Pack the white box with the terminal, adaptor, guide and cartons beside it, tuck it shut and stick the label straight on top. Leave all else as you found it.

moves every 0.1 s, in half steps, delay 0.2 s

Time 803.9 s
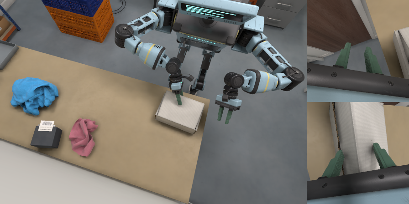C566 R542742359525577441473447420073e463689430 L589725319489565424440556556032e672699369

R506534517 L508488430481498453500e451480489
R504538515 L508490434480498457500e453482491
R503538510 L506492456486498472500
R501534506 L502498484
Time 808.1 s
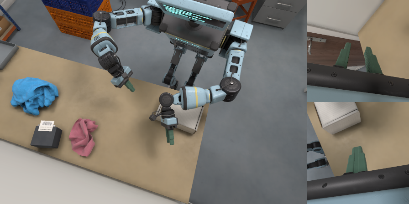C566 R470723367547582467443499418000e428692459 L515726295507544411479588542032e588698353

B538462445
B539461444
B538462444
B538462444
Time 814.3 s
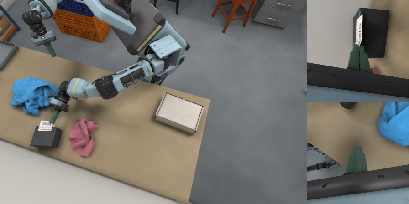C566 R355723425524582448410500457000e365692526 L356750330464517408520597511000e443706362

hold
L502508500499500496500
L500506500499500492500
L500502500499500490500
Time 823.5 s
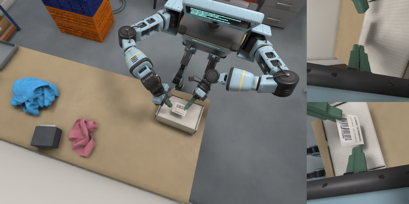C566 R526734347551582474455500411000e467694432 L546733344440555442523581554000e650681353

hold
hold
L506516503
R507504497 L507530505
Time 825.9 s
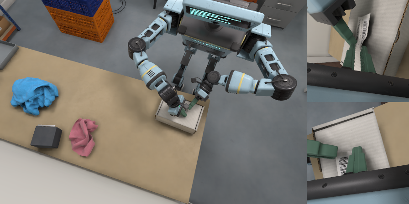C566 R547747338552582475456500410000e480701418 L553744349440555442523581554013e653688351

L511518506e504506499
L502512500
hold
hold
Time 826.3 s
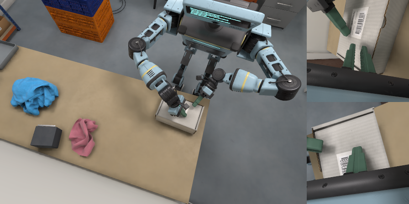C566 R547747338552582475456500410000e480701418 L559746353440555442523581554013e658689351

hold
hold
L500502498
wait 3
R506506515
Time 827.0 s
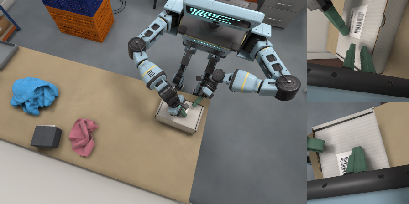C566 R547747338552582475456500410000e480701418 L559746353440556442523581554013e658689351

R514506530
R519506539e484488516
R516506541e486484514
R515506539e486490514
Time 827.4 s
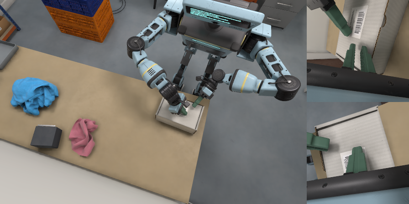C566 R548747341552582474456499410000e478700419 L559747352440556442523581554013e658690351

R507506535
R490504529 L500500500
R475504521
R469504504
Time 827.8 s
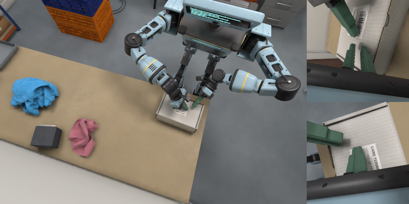C566 R550748348552582474456499410000e475697422 L559747352440556442523581554013e658690351

R472504486 L500500500
R476504472
R479504465
R481504461
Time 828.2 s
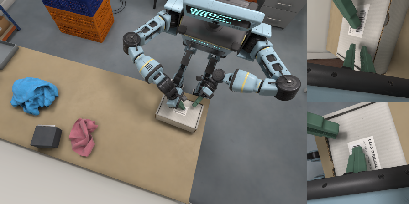C566 R545747348552582475457500410000e472698425 L559746353440556442523581554013e658689351

R483504463
R477504478
R470506496
R470506512
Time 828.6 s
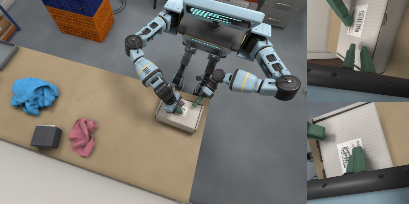C566 R541747341552582475457501410000e475700422 L559746353440556442523581554013e658689351

R474506523
R491506531
R505506535
R514506540
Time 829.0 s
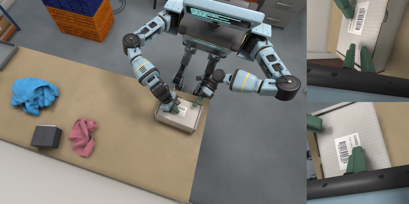C566 R537747344552581474456500410000e472701425 L559746352440556442523581554013e658689351

R516506541e488490514
R509506536e488488516
R500504530
R497504522
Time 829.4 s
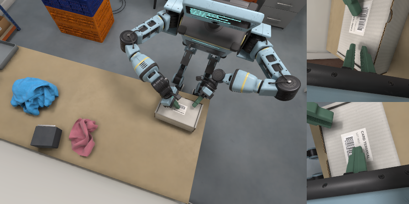C566 R538747351551582474456499410000e468699429 L559747352440556443523581554013e658690351

hold
hold
hold
R490468513 L507472497
R478432525502500500540 L518446490500502500540
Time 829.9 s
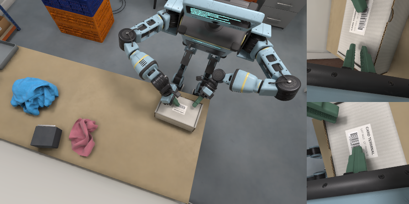C566 R538748354552582474456500410000e466698432 L559746352440556442523581554013e658689351

R461410543498500500540 L535436483500510500540e575456527
R447416561500500500540 L550442477500516500540
R438414568500500500540 L561444471500520500540e623494546
R440422566500498500528 L565448467502524500540e632528552
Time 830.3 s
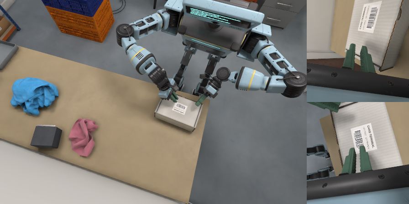C566 R533736359552582475456500410017e463693438 L563737350438556444525581553013e667683354

R464454541 L568450465502526500540e621546556
R488486512 L563454469500522500533e595544552
R498500500502500500500 L539472479498514500500
hold
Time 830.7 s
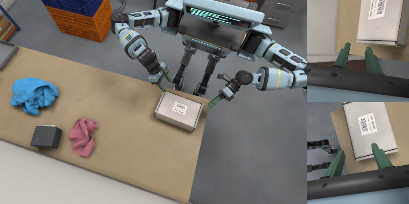C566 R521721372552582474456499410060e456689452 L578725343430556456533581549041e694687366

R500500500 L500500500
hold
hold
hold
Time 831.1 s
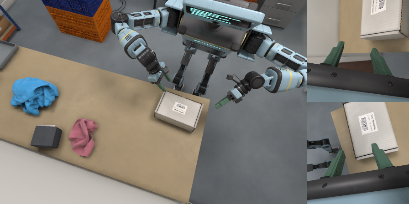C566 R521721372551582475456500410060e456689452 L583721341427555460536581546060e700690370

hold
R500500498 L500502502
hold
hold
hold
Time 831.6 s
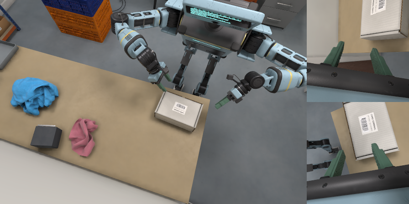C566 R521721372551582475456500410060e456689452 L583721341427555460536581546060e700690370

hold
hold
hold
hold
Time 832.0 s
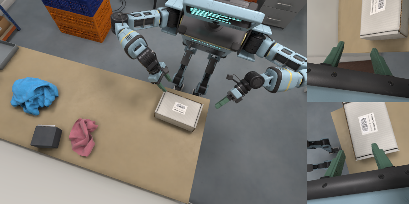C566 R521721372551582475456500410060e456689452 L583722341427556459536581546060e701690370

hold
hold
hold
hold
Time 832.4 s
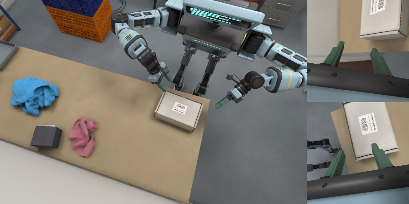C566 R521721372551582475456500410060e456689452 L583722341427555459536581546060e701690370

done
